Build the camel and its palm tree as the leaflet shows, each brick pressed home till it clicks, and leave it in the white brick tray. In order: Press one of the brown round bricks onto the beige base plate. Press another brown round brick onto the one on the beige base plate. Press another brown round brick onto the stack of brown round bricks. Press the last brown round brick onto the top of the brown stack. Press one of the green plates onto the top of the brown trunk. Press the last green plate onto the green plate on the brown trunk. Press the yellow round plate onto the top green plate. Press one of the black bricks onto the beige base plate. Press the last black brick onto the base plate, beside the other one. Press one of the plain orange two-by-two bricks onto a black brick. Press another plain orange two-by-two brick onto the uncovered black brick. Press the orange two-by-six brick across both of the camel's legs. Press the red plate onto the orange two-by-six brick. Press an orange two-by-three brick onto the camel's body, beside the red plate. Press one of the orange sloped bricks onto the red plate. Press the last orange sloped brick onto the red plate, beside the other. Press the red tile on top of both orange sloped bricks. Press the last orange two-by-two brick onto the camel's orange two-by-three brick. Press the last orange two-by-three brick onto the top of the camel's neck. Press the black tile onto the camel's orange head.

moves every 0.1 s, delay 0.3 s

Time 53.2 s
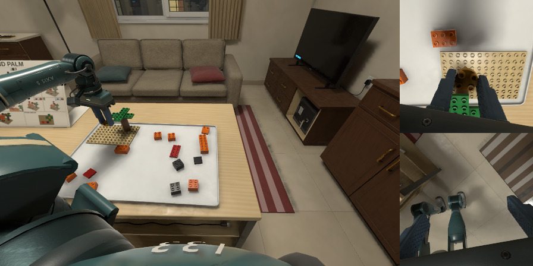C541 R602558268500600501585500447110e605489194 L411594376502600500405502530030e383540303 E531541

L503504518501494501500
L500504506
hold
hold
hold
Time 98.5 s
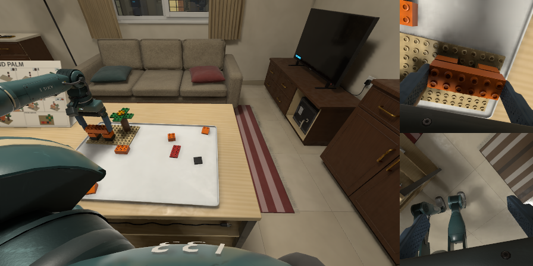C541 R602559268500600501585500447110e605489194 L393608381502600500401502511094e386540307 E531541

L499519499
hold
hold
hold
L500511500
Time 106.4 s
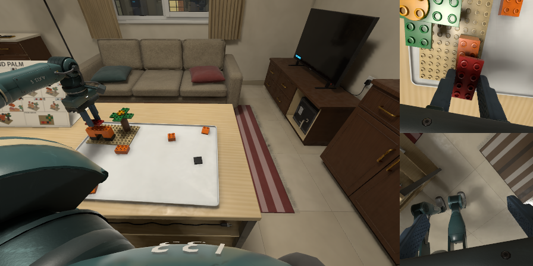C541 R602558268500600501585500447110e605489194 L392600381502600501485501401031e385539305 E531541

L500500500500500500500
L500500500
hold
L501503500
L501506500
L501507500
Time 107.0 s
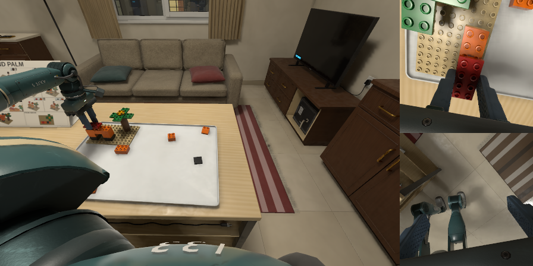C541 R602558268500600501585500447110e605489194 L389603381501600501490501401031e385540306 E531541

L500507500
L500510500
L499515500
L499518500
L499521500
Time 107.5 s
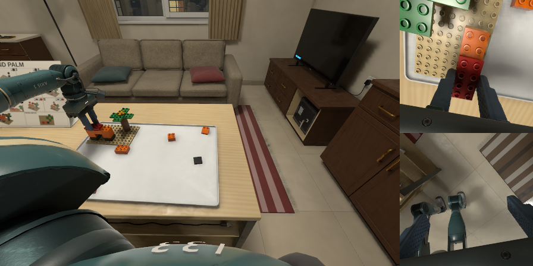C541 R602558268500600501585500447110e605489194 L389604382501600501490501401031e385540307 E531541

L499522499498501500500
hold
hold
L499510499
L499504499498501501510
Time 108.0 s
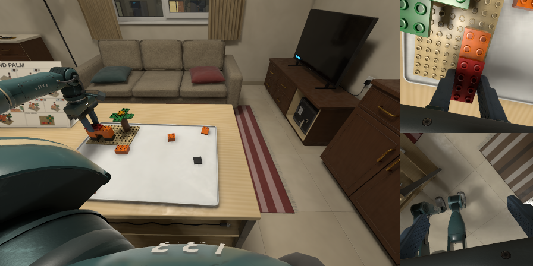C540 R602559268500600501585501447110e604489195 L389606382502600502490502401031e385540307 E531541

L499503499498501500506
L499503501499500500500
hold
L500498500
L500493500
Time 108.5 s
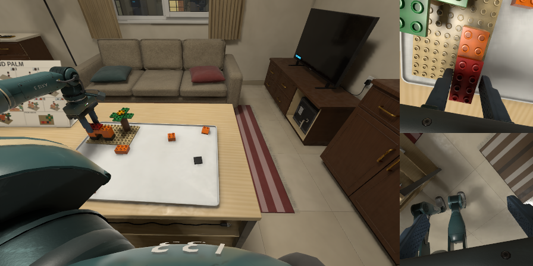C541 R602558268500600501585500447110e605489194 L389607381502600500489501401037e385540306 E531541

L500490500
L500492500500499500500
hold
hold
L500501500500500500463
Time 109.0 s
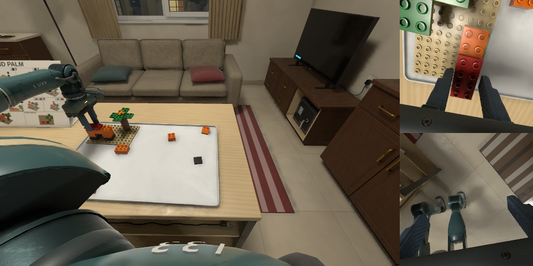C541 R602558268500600501585500447110e605489194 L389604381502600500489501401037e385540306 E531541

hold
hold
hold
hold
hold
L500500500500500500510
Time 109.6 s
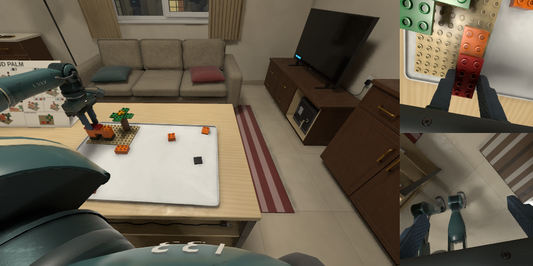C541 R602558268500600501585500447110e605489194 L389603381502600500490500401031e385540306 E531541

L500500500500500500505
hold
hold
hold
L500498500
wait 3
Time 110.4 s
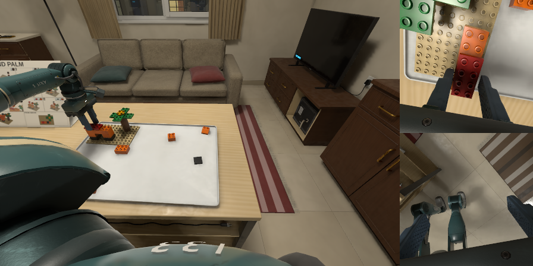C541 R602558268500600501585500447110e605489194 L389603381502600500490500401036e385540306 E531541

L500500500500500500464
hold
hold
hold
hold
hold
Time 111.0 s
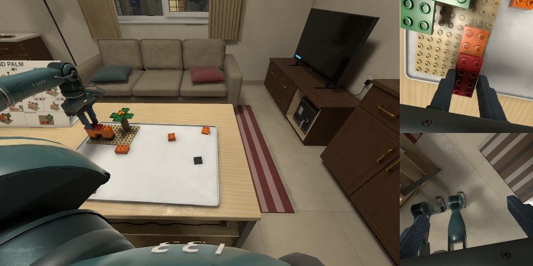C541 R602558268500600501585500447110e605489194 L389603381501600500490500401026e385540306 E531541

hold
hold
L500501501
L501503501500501500500
L501504501
L501505501
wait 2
L501502501
L501499501
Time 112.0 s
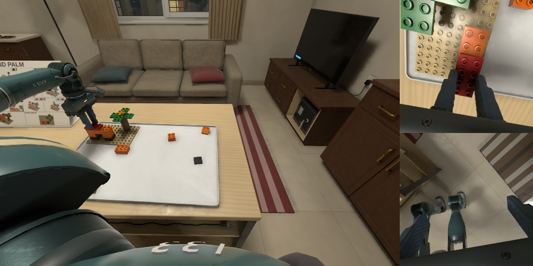C541 R602558268500600501585500447110e605489194 L389603381501600500489501401025e385540307 E531541

L501496501
L501495501
L501500501
L500506500
hold
hold
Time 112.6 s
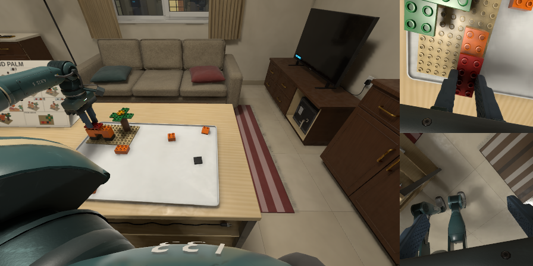C541 R602558268500600501585500447110e605489194 L390602382501600500489501401025e385540307 E531541

hold
L499502499
hold
hold
L499502499
L499503499
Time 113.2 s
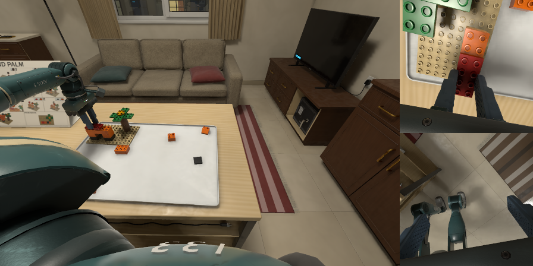C541 R602558268500600501585500447110e605489194 L390603382501600501489501401025e385540307 E531541

hold
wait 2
L499502498
hold
L499503497
hold
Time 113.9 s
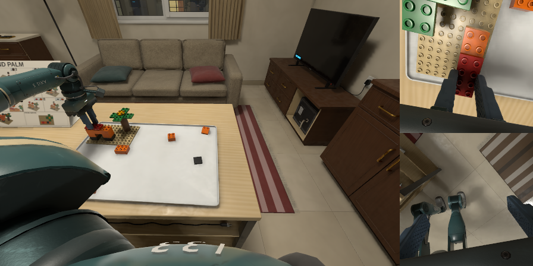C541 R602558268500600501585500447110e605489194 L390603381502600501490501401025e385540306 E531541

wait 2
L499505499
L499507499
L499510499
L499514499
L498517499
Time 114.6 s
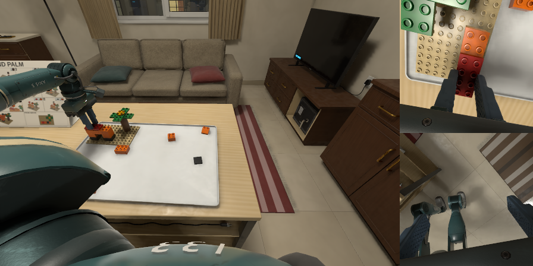C541 R602558268500600501585500447110e605489194 L390603381502600501490501401025e385540306 E531541

L498520499
hold
hold
hold
L499509499
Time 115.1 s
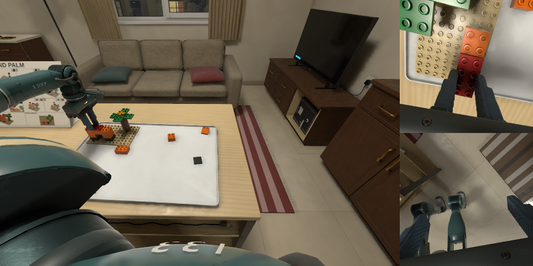C540 R602559268500600501585501447110e604489195 L389604382502600502490502401025e384540307 E531541

L499503499498500501510
L499501499498500501505
hold
hold
L500500499500500500509
L501494499
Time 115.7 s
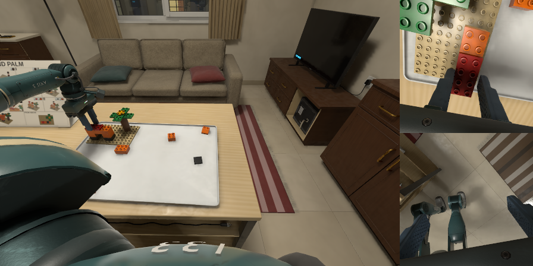C541 R602558268500600501585500447110e605489194 L389604381501600500490501401030e385540306 E531541

L503488498
L512490494
L521496488500499500500
L531499482
Re500499500 L538501477500498499500e493497487
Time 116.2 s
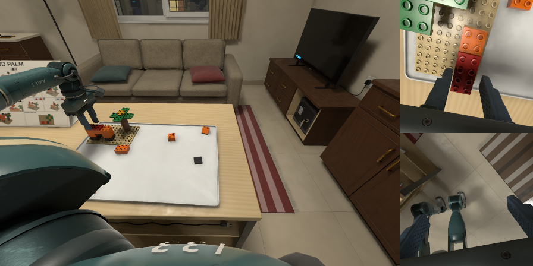C541 R602558268500600501585500447110e605489194 L390601380501600500490500401039e385539305 E531541

L541506475500498499500
L541512476500498499500
L534524480
L526532485500499500500
L515528490
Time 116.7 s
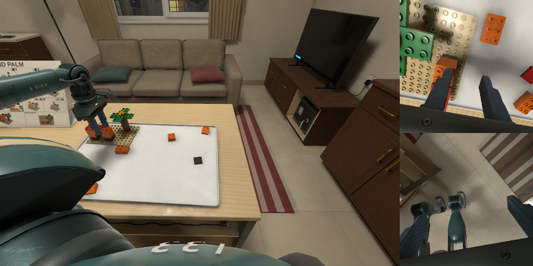C541 R602558268500600501585500447110e605489194 L407601370502600501492501400039e381537299 E531541

L506516496
L502507499
hold
hold
hold
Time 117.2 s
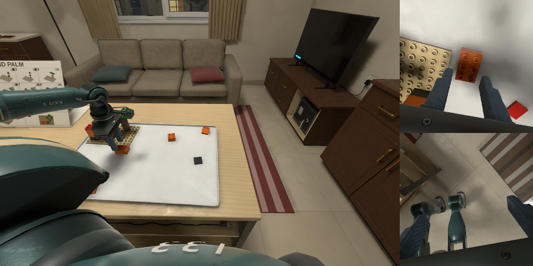C541 R602559268500600501585500447110e605489194 L418614362501600500494501400039e381537300 E531541

L500503500499499500503
L500506500
L500509500
L500510500
L500508500
L500505500
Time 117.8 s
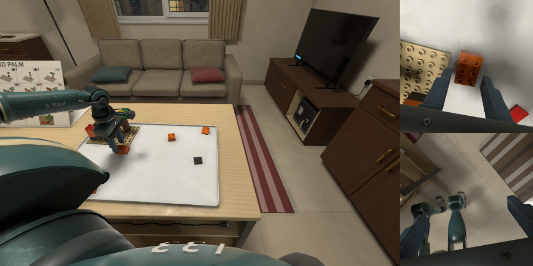C541 R602559268500600501585500447110e605489194 L419616362502600499495500400042e382538301 E531541

L500503500
L500502500501500500460
L500501500501500500460
L500500499500500500461
hold
